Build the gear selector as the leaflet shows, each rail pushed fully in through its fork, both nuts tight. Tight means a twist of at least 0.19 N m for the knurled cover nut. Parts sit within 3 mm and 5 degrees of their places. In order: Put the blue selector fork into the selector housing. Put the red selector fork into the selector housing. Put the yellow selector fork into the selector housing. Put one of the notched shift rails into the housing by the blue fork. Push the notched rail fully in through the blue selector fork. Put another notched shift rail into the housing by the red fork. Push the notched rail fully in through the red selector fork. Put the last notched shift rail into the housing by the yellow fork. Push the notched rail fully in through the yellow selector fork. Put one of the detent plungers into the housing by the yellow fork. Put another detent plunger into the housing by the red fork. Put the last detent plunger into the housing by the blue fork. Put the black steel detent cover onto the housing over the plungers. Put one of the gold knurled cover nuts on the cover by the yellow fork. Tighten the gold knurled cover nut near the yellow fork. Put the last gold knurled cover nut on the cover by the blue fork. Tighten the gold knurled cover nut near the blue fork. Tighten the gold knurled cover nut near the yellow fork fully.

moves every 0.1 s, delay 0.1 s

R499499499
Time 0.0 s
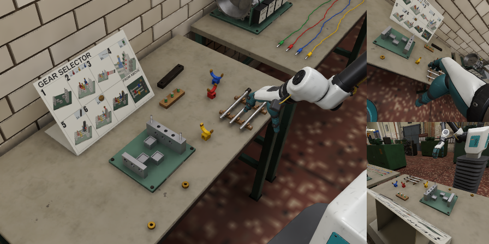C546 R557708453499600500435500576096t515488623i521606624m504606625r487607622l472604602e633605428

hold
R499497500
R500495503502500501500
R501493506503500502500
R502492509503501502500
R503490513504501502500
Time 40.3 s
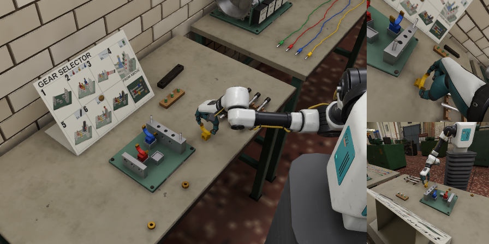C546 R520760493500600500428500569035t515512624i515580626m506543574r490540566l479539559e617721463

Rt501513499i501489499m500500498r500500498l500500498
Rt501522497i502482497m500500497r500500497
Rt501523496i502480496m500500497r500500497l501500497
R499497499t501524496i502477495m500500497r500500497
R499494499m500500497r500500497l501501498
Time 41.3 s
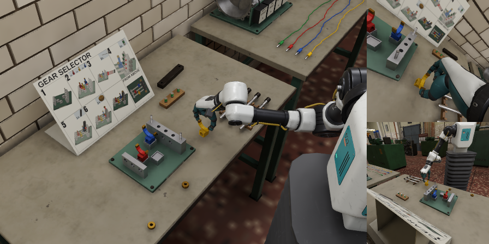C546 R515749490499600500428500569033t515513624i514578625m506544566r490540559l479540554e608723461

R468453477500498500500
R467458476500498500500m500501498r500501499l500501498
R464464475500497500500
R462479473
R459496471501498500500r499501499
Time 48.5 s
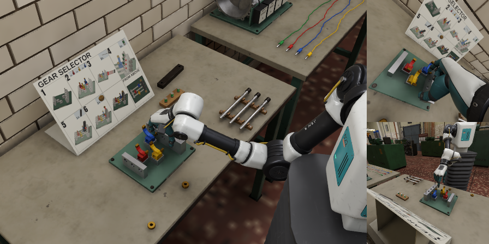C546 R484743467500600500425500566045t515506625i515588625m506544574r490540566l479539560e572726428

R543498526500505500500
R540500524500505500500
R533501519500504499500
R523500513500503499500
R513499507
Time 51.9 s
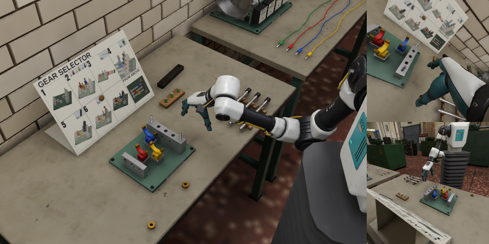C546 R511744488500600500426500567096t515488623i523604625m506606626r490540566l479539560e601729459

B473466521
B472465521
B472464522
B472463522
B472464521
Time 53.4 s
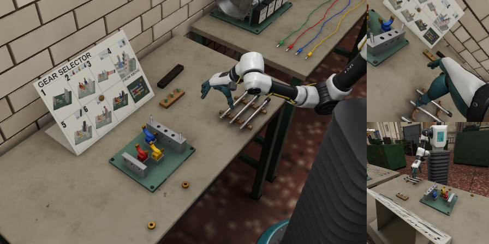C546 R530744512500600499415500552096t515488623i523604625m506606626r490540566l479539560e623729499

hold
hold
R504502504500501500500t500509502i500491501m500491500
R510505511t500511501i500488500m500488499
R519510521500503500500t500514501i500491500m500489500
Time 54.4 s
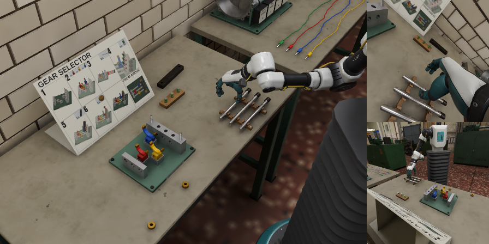C546 R546754530500600500419500559053t515513625i523582626m506580625r490540566l479539560e645720526

R521512522500503500500t500509500i500488500m500488500
R514508514500502500500t500509500i500490500m500495500
R506503506t500503500m500495500
R502500502t500504500
Rt500503499i500498499m500498499
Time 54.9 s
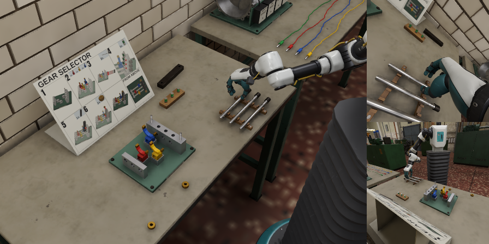C546 R553759537500600500421500562030t515523625i524568626m506568625r490540566l479539560e652711537

Rt501510498i500495499m500495499r500500498l500500498
Rt500502500i501500500m501500500r500499500l501500500
Ri500501501m500501501r500500501
Rr500500501l500500501
Rm500501500
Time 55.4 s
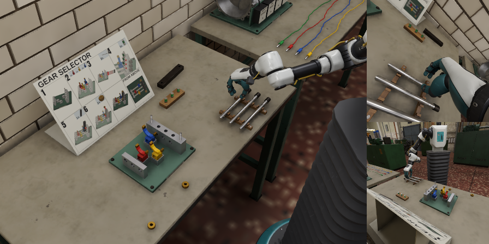C546 R553759537500600500421500562026t515526624i524567626m507567625r490540566l478539560e652711537

Rt500499500
hold
hold
R499499499
hold
hold
R499499498
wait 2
R500502499
R500506499500501500500
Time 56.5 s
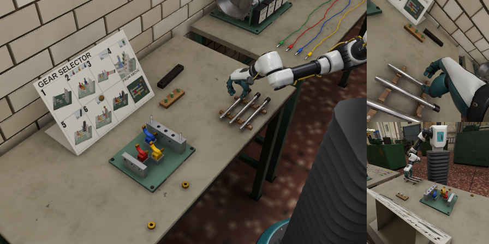C546 R552759537500600500421500562026t515526624i524567626m507567625r490540566l478539560e652712536

R500512498
R500516498
R500518498
R500516499
R500510499
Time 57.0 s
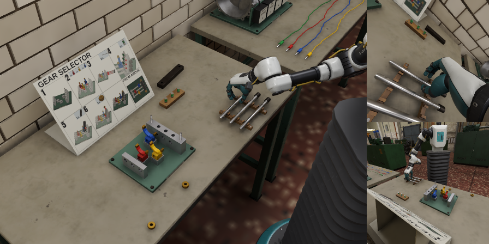C546 R552766537500600500422500562026t515526624i524567626m507567625r490540566l478539560e652717530

R500505499
hold
R499500499
hold
hold
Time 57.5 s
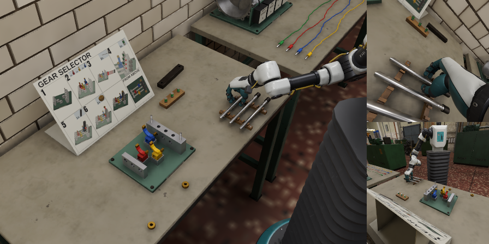C546 R552769537500600500422500562026t515526624i524567626m507567625r490540566l478539560e653718529

hold
Rt500506500i500493500m500495500
hold
Ri500493499m500495500
Rt500505500i500493499m500495500
Rt500504500i500494500m500495500
Rt500500499i500499500m500495500
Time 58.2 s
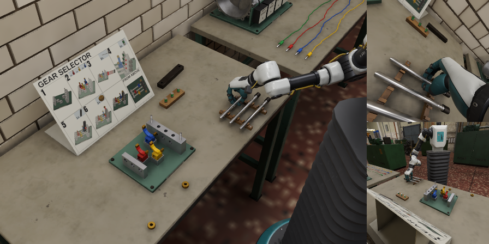C546 R552769537500600500422500562012t515533625i524559626m507560625r490540566l478539560e653718529

Rt500502499i499498499m500499499
Rt501508498i499495498m500498499r500500499l501500499
Rt501514497i499493498m499496498r500500497l501500497
Rt502517495i499491497m499494497
R500497499m499494497r500500497l501500497
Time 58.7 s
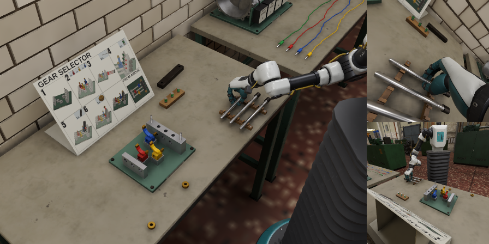C546 R552769537500600500422500562009t515534625i524558626m506559625r490540564l479539557e653718529

R500495499t501515495i498491497m500493497r500500497l501500498
R497490498r500500497l500500498
R491485496r500500497l500500498
R480482492
R469483488t502515495r500501497l500501498
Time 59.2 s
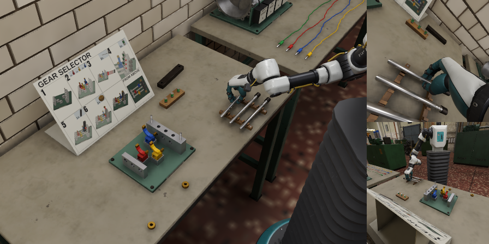C546 R549764536500600500422500562009t514534624i524557626m507559625r490540560l479539554e649719528

R458485485
R452487483
R450488481r500501498l500501498
R449488481
R449487482
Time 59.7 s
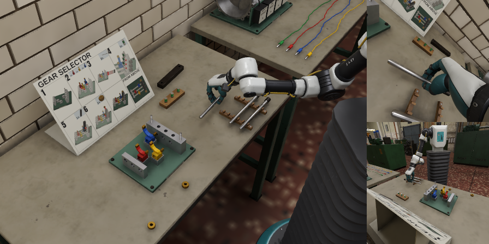C546 R525759527501600500422501562009t515534624i524557626m507559625r490541556l478541551e624726509

R450487482r499502499
R452490482
R456495483
R464502486
R475509490
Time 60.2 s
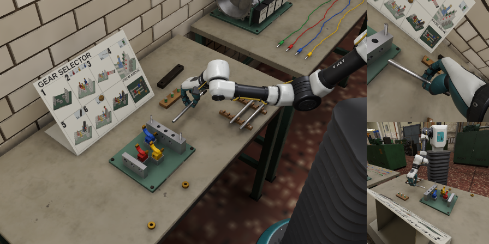C546 R502757518501600500421501562009t515534624i524557626m507559625r490543556l478541551e600720494

R486512495
R494510498
R499504499
R501500499
hold
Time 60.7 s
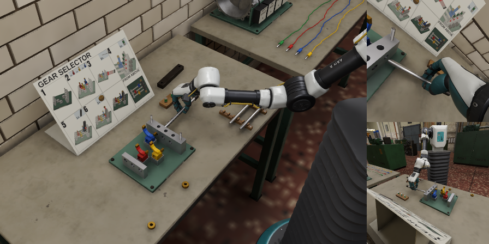C546 R497761517500600500422500562009t515534624i524557626m507559625r490543556l478541551e596718491

hold
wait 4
R502496500
R503496500
hold
hold
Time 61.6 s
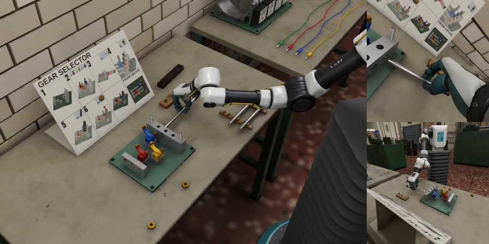C546 R498761517500600500422500562009t515534624i524557626m507559625r490543556l478541551e597718492

Rt503515495l500501500
hold
R500497498
R500497498500501500500
R499497497500502500500
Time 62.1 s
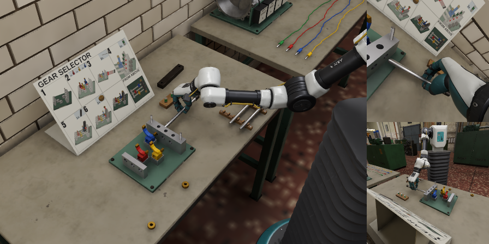C546 R498761517500600500422500562009t515534624i524557626m507559625r490543556l478542551e597718491

R498497495500504500500
R497497493
R497497493501502500500
R496497493
R496497493500501500500
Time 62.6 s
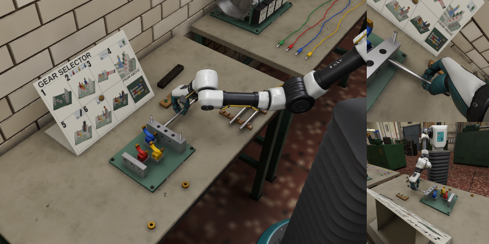C546 R496761515501600501425500566009t515534624i524557626m507558625r490543556l478542551e594717488

R497497494
R499498496
R499497497
hold
hold
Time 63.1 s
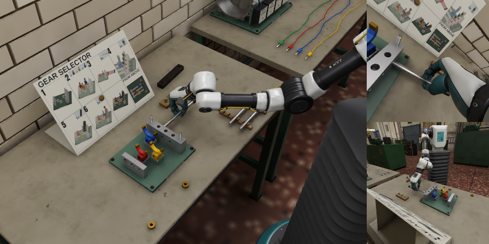C546 R494761513501600500425500566009t515534624i524557626m507559625r490543556l478542551e593716487

hold
R499497496
R496497492
R491497486
R487497482
R484497477
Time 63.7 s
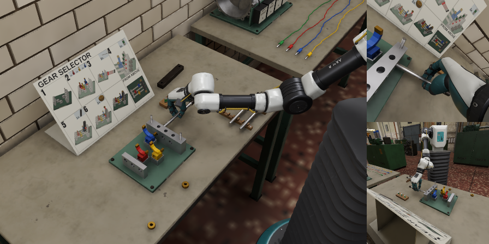C546 R491761509501600500425501566009t515534624i524557626m507559625r490543556l478542551e589713483

R483497477
R484497477
R485497479
R489497484500500501500
R493497489
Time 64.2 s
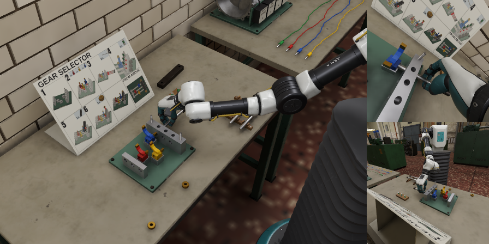C546 R483761498501600500425501566009t515534624i524557626m507559625r490543556l478542551e581705476

hold
R500497497
hold
hold
R501498499t501508498i499496498m499496498
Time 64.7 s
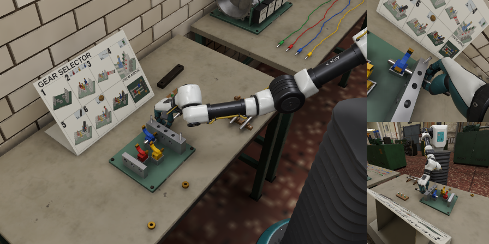C546 R481761496500600500425500566009t515534624i524557626m507559625r490543556l478542551e580704476

Rt501500500i500499500m500499500
Rt500498500i500502500m500502500
Rt500496500i500504500m500504500
Rt500491499i501512499m500510499r500499502l500499501
Ri500510500m500508500r501497503l501498505
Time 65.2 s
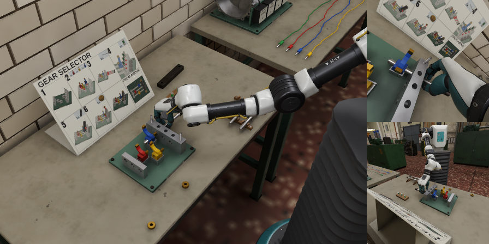C546 R481761496500600500425500566019t515529625i524563626m506563625r490543556l478542551e580704476

Rt500496500i499506500r500499505l500499503
Ri499501500r500499503l501499505
R503498502r500501505l500500503
R506498505500498500500r500499505
R513499513500497500500t500501500r500499504l500500502
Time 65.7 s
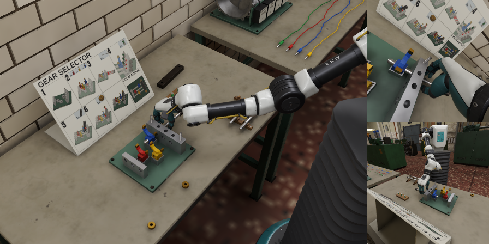C546 R482761497500600500424500565029t515525625i524569625m507568625r490541564l478540557e581705476

R521499522500496500500r500500502
R528499532500497500500r500500501
R533499538500498500500l501499501
R534500537
R534500532
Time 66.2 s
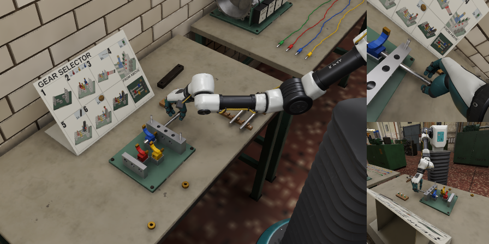C546 R495762514500600500422500562028t515525625i524569625m507568625r490540566l479539559e595717488

R529499520
R521498506
R511498494
R501498488
R494497485
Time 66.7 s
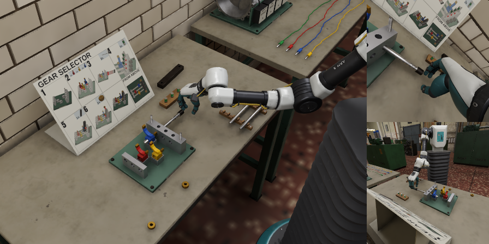C546 R504762517500600500422500562028t515525625i524569625m507568625r490540566l479539559e603722492

R490496484
R489496483
R487495483
R487496482
R486497480
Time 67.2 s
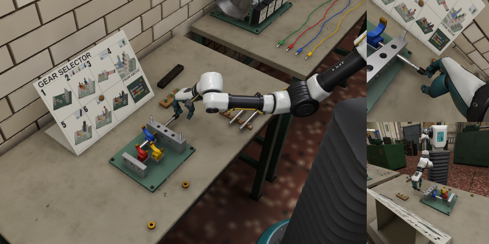C546 R498761509500600500422500562028t515525625i524569625m507568625r490540566l479539559e597719486

R486497480
R485498480i500499500
R486498481
R487498482
R490498485
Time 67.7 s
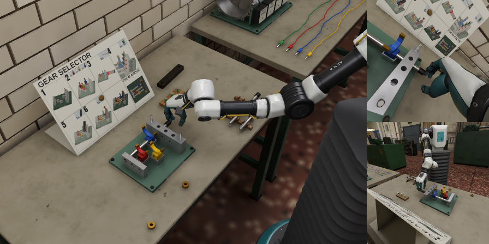C546 R490761499501600500422500562028t515525625i523568625m507568625r490540566l479539559e590714479

R493498488i500501500
R496498492
R497498494
Ri501500500
hold
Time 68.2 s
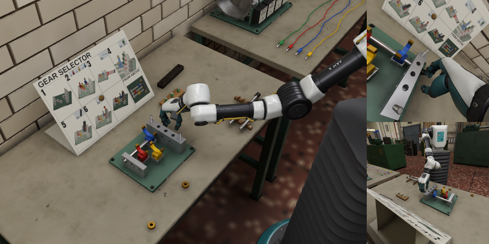C546 R488761496501600500422500562028t515525625i523568625m507568625r490540566l479539559e587711476

hold
hold
R502496499t500501500i501499500m500499500
R505493502
R511489508
R520486513
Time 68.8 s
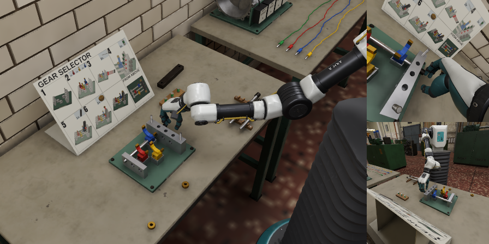C546 R488760497500600500422500562026t515526624i524567625m507568625r490540566l479539559e589713477

R533488517i499500500
R544492520
R552497521
R555500522
R556501522
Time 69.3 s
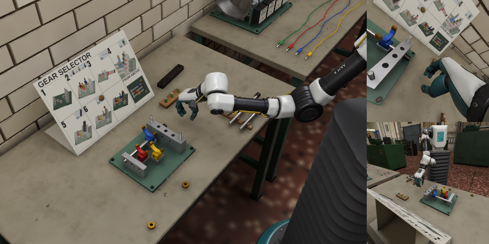C546 R508756507500600500422500562026t515526625i523567625m507567625r490540566l479539559e609726487

R556501523
R555501522
R556501523
R556501523
R555501523
